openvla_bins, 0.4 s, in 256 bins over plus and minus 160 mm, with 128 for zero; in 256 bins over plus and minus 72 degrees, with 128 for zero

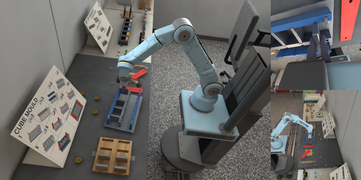R -70 -2 1157, -10 70 71, 21 -68 70, 9. Base. Camera 928, 10 -69 -71

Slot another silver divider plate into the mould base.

126 147 147 128 128 128 2 128 128 128
